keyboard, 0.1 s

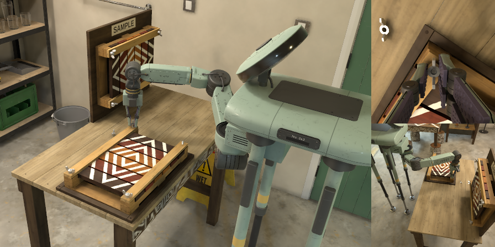R -172 905 1584, 0 100 0, 100 0 8, 14. Base. Camera 1006, 4 49 87, 100 -7 0

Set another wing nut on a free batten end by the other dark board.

> a1 z26
